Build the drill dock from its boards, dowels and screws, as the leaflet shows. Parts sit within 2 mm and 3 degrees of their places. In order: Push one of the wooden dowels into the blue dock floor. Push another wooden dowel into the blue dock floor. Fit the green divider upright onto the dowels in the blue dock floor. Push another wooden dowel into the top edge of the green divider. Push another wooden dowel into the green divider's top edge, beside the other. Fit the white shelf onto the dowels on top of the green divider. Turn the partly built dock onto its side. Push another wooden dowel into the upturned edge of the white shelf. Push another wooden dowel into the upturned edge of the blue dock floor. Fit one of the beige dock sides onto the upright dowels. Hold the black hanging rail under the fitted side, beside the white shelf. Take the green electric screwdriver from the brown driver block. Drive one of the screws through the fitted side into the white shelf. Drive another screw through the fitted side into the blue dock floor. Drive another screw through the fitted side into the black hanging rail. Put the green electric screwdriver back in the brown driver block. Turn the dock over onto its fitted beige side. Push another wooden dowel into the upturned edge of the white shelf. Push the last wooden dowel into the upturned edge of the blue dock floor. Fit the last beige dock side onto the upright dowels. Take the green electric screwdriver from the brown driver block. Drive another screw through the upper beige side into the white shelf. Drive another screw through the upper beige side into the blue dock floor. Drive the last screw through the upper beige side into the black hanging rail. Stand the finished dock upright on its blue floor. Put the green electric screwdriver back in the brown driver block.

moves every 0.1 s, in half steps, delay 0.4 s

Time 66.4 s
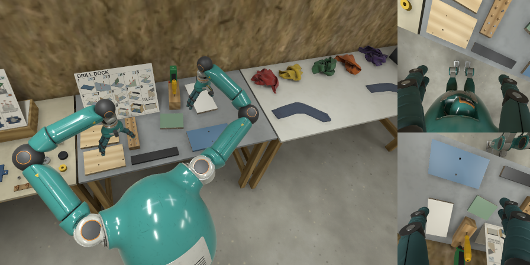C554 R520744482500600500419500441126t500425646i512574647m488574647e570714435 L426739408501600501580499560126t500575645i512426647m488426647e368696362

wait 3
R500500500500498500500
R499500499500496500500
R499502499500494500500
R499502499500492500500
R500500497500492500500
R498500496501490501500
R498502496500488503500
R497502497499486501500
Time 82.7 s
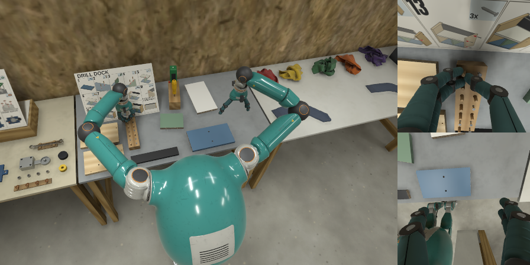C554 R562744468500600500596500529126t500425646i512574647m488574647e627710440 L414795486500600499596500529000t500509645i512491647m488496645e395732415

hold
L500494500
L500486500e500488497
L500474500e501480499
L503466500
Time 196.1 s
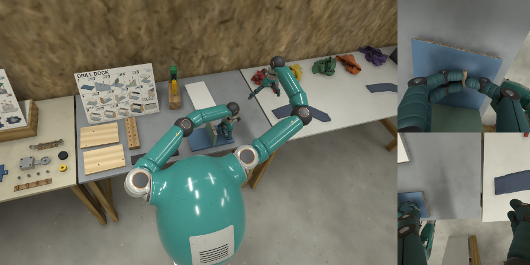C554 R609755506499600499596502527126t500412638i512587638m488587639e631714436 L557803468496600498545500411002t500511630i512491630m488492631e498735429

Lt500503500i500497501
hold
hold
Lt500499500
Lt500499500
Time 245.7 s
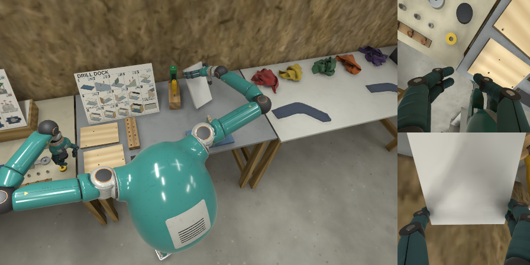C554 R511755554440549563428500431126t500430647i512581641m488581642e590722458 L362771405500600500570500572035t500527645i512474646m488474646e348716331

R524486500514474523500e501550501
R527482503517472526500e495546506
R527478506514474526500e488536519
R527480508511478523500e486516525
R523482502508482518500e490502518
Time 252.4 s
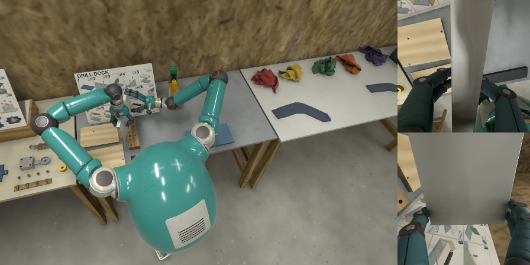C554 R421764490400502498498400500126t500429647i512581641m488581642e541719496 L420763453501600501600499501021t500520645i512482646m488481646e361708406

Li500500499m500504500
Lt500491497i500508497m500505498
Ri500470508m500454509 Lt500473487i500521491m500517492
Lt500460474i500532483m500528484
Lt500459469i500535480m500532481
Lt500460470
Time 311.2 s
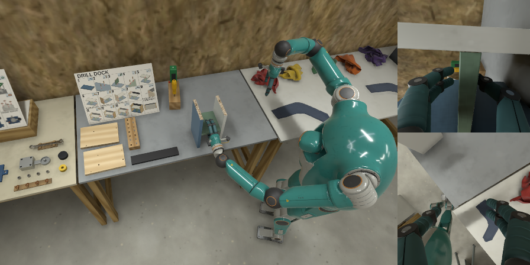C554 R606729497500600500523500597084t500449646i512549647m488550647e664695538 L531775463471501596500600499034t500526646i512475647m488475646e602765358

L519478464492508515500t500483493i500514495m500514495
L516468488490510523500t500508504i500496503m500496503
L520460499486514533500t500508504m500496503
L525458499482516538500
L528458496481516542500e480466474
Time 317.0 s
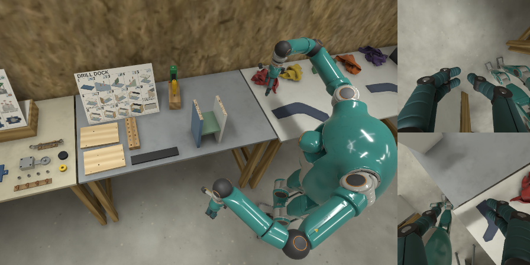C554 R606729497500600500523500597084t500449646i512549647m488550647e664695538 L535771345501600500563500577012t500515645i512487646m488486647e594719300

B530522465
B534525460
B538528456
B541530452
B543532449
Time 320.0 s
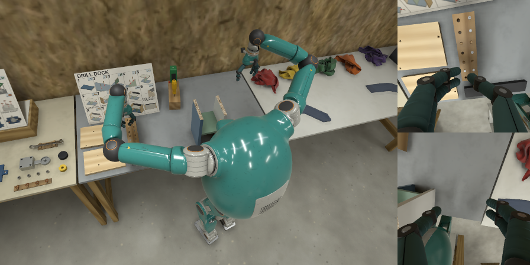C554 R579729516500600500585500552084t500449646i512549647m488550647e649695505 L421771459500600499599500510012t500515645i512487646m488486647e431719386

L504576493501498501500
L501562496
L501538499
L501518501
hold
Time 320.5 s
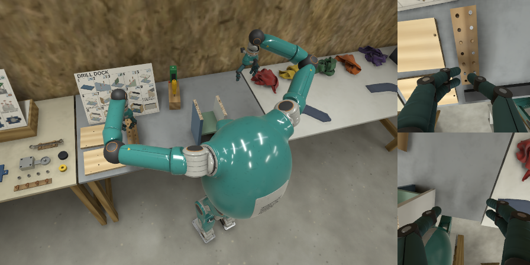C554 R579729516500600500585500552084t500449646i512549647m488550647e648695505 L422780458500600499599500510012t500515645i512487646m488486647e431722385

hold
L499500499
hold
hold
L500506500
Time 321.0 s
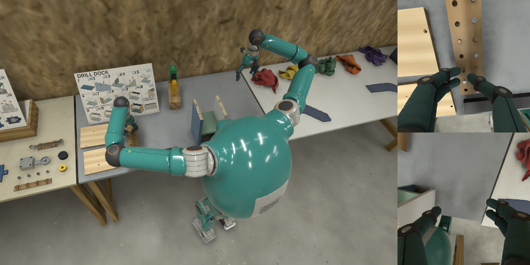C554 R578729516500600500585500552084t500449646i512549647m488550647e648695505 L422790458500600500599500511012t500515645i512487646m488486647e432727384

L500512497
L501520496
L500522497501502499500
L500520497
L500512500
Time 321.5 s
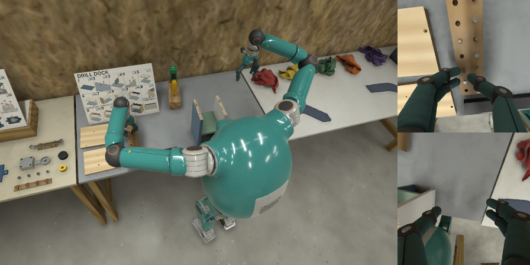C554 R578729516500600500585500552084t500449646i512549647m488550647e648695505 L422791458500600500599500511012t500515645i512487646m488486647e432727384

L500506500
hold
L500500500
hold
hold
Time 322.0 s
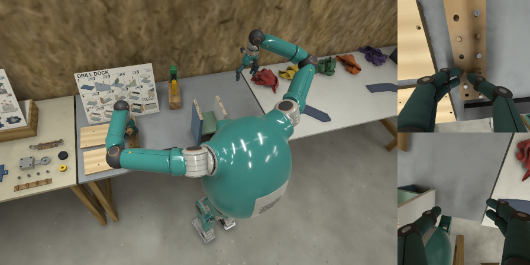C554 R578729516500600500585500552084t500449646i512549647m488550647e648695505 L422795457501600500599499510012t500515645i512487646m488486647e432729383

hold
Lm500499500
L501500501
hold
hold
hold
L499500499
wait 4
Lt500495500i500505500m500505500
hold
Lt500495500i500505500m500505500
Lt500495500i500505500m500505500
Lt500500501i500501500m500505500
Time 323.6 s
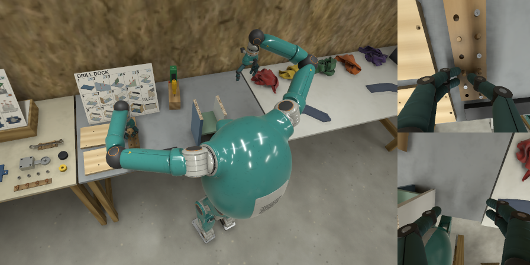C554 R578729516500600500585500552084t500449646i512549647m488550647e648695505 L422795457501600500599499510012t500515645i512487647m488486647e432729383

L501502499t500499500m500503500
Lt500496498i500504498m500501499
Lm500501499
Lt500495498i500506498m500502499
hold
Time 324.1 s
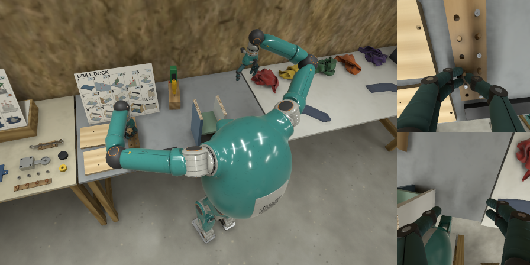C554 R578729516500600500585500552084t500449646i512549647m488550647e648695505 L422795457500600500599499510001t500510646i512491647m488493647e432729383

hold
L500494500
L500486500
L499474501
L501466501
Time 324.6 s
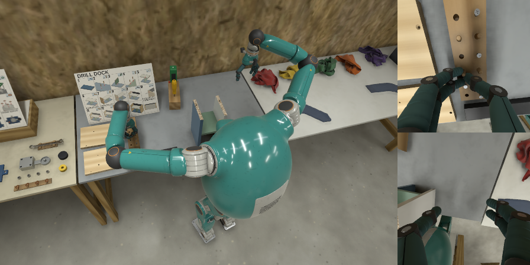C554 R578729516500600500585500552084t500449646i512549647m488550647e648695505 L422795457500600500599500510000t500508645i512491647m488495646e432729383

L511456502
L527450506
L552448514500498500500
L575452519
L585450522
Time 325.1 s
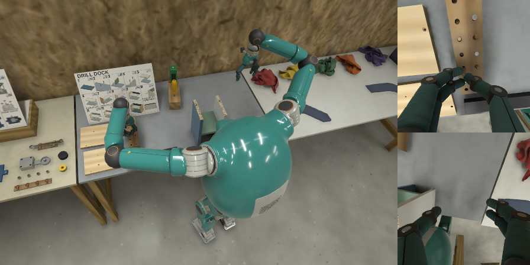C554 R578729516500600500585500552084t500449646i512549647m488550647e648695505 L422789457500600500599500510000t500508645i512491647m488496646e432727383

L585448522
L582444525500498500500
L579440525
L576436523499496499500e510470549
L573434523e511454548
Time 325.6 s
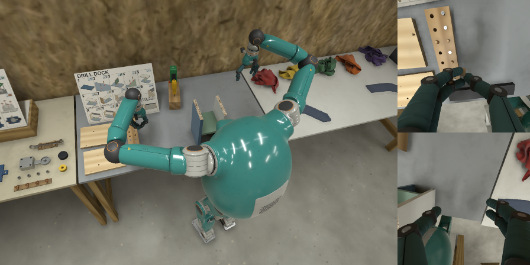C554 R578729516500600500585500552084t500449646i512549647m488550647e648695505 L440775461500600501599500511000t500508645i512491647m488496646e431722386

L572432522500498500500e511440548
L571430520500496500500e515442549
L569432522499496499500e521440548
L571428523499496499500e527428545
L573432520500496500500e529432545
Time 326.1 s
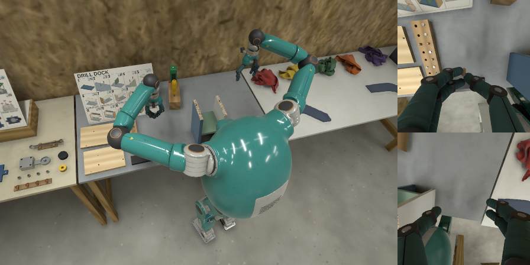C554 R578728516500600500585500552084t500449646i512549647m488550647e648695505 L461758468500600501599500514000t500508645i512491647m488496646e434715398

L576436517500496500500e534446546
L580440515499496499500e538442545
L584444517500494500500e544442544
L589456515500494500500
L594462512501496499500
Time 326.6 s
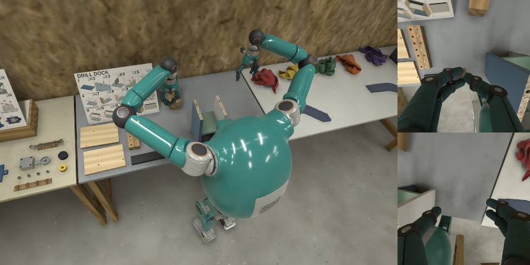C554 R578729516500600500585500552084t500449646i512549647m488550647e648695505 L481739473500600500598500517000t500508645i512491647m488496646e440697411

L597472509501496499500
L597478509500494500500
L601486507
L602492506501496499500
L601498504501496499500
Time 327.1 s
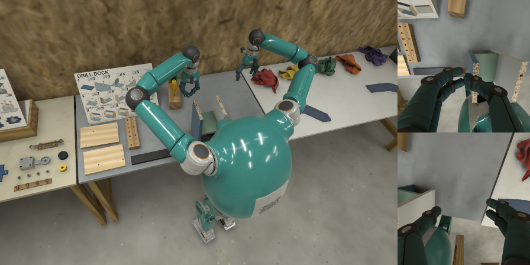C554 R578729516500600500585500552084t500449646i512549647m488550647e648695505 L506726477500600500598500522000t500508645i512491647m488496646e452684424

L596502503500496500500
L578510503
L554520503501498499500
L528526501
L513528501
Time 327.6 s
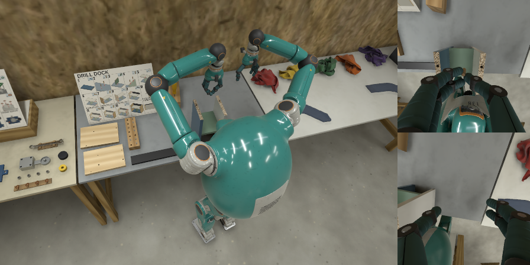C554 R578729516500600500585500552084t500449646i512549647m488550647e648695505 L533723478500600500597500526000t500508645i512491647m488496646e470679437

L503518500
L501506499
L500500500
hold
hold
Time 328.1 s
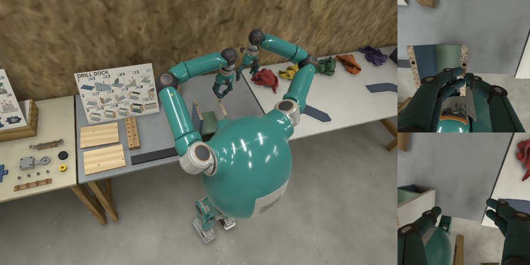C554 R578729516500600500585500552084t500449646i512549647m488550647e648695505 L544729479500600500596500527000t500508645i512491647m488496646e479681442

L500514503500500508500
L502524504501500514500
L502518504501500511500
hold
hold
Lt500497499i500507497
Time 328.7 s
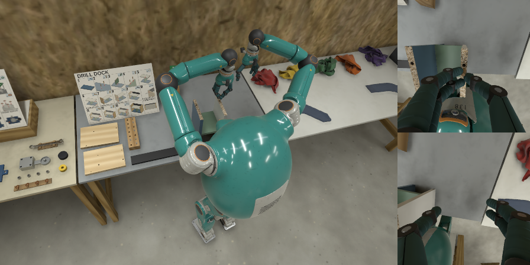C554 R578729516500600500585500552084t500449646i512549647m488550647e648695505 L544730479498600501596502527000t500508645i512491647m488496646e480681443

hold
hold
L500504500
L500508500
L501512499
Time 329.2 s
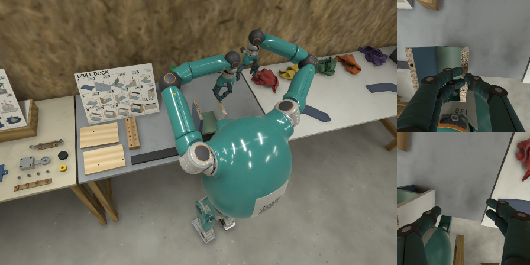C554 R578729516500600500585500552084t500449646i512549647m488550647e648695505 L544732479493600501596506527000t500508645i512491647m488496646e482681444

L501512499
L501510499
L500508500
hold
hold
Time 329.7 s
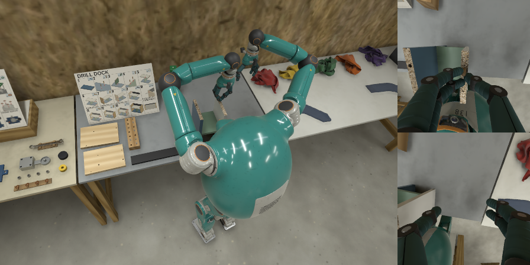C554 R578729516500600500585500552084t500449646i512549647m488550647e648695505 L544734479493600501596506527000t500509646i512491647m488496646e482682444

hold
Lt500498499i500503499
Lt500501500i500501500
Lt500502500i500499500m500498500
Lt500503500i500497500m500497500
Lt500504500i500496500m500495500
Lt500508500i500492500m500490501
Lt500512500i500488500m500485501
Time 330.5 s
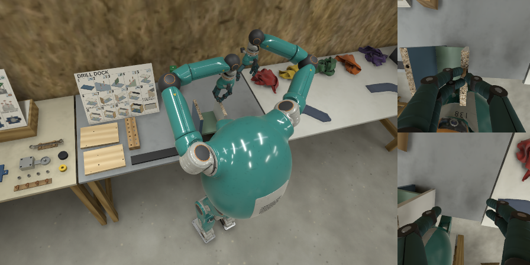C554 R578729516500600500585500552084t500449646i512549647m488550647e648695505 L544736479493600501596506527000t500509646i512491647m488496646e482683444

Lm500487501
Li500494500
Lt500503500m500496500
Lm500498500
hold
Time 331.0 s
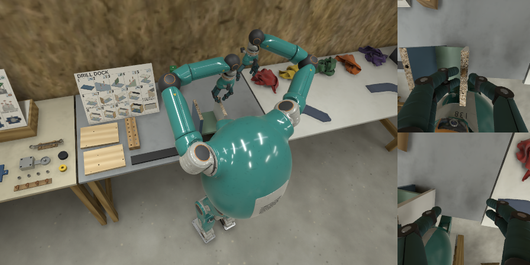C554 R578729516500600500585500552084t500449646i512549647m488550647e648695505 L544736479493600501596506527020t500520646i512481647m488484646e482683444

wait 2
L497514503498500496500t500506500i500494500m500493500
L497528506498500490500
L495542506498500490500
L496550504500500492500m500498500
L497556503
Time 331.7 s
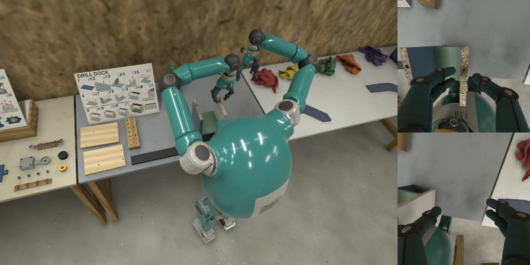C554 R578729516500600500585500552084t500449646i512549647m488550647e648695505 L544736479494600501596506527030t500524646i512477647m488477647e482683444

L500558500
L501556501
L500554500
L500544500
L500534500
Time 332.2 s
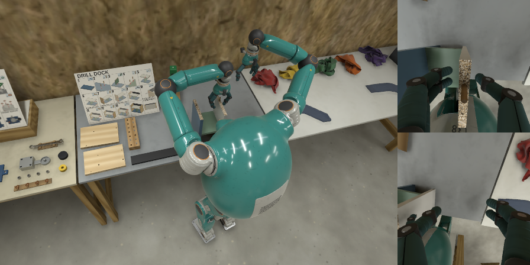C554 R578729516500600500585500552084t500449646i512549647m488550647e648695505 L543749481500600500596500527042t500530646i512471647m488471647e478691445

L501528499
L499532499
L499534499
L499534499
L497532497
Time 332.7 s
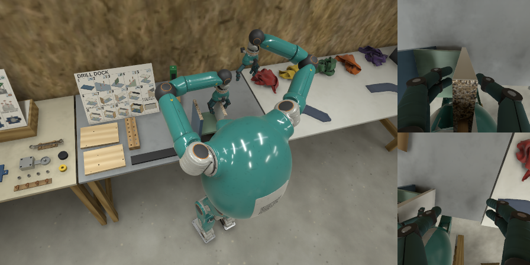C554 R578728516500600500585500552084t500449646i512549647m488550647e649695505 L544759481500600500596500527042t500530646i512471647m488471647e477698446

L497530497
hold
hold
L497532497
L497538497e502512504
L498538496
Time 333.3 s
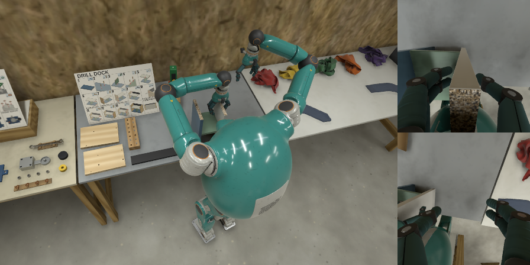C554 R578729516500600500585500552084t500449646i512549647m488550647e648695505 L544761481501600501596499527042t500530646i512471647m488471647e477699446

L497538497
hold
hold
hold
L497508497t500491500i500509500m500508500
L497476497t500488500i500513500m500512500
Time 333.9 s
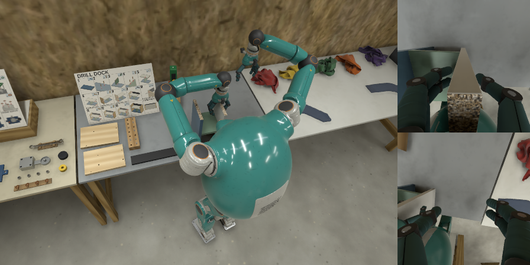C554 R578729516500600500585500552084t500449646i512549647m488550647e648695505 L544762481501600501596499527042t500530646i512471647m488471647e477699446

L500430500t500488500i500513500m500512500
L500388500t500495499i500505499m500504499
L494378497t500481492i500515494m500515495
L486384498t500495498i500505498m500504499
L457398500t500481491i500515494m500514495
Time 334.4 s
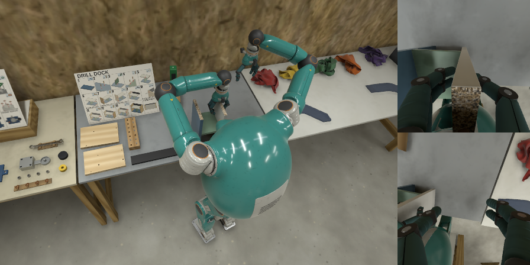C554 R578729517500600500585500552084t500449646i512549647m488550647e648696505 L543758481500600500596500527025t500521646i512480647m488479647e477698446

L428414497499504499500t500484492i500513495m500512495
L402440493t500485493i500513495m500513495
L390466490499504501500t500513507i500490505m500492505
L383488489499506501500m500491505e431488439
L382500491500506500500e433488434
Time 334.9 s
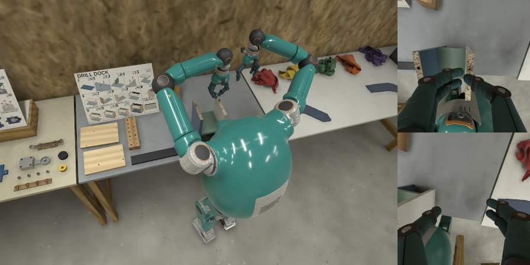C554 R579728517499600500585500552084t500449646i512549647m488550647e649695505 L537727480500600500596500527000t500505640i512494643m488492643e476682441

L382510491500504500500i500496501m500496501e436506437
L382524491497504500500e440524444
L383526492499506501500
L383536492
L388542491500504500500
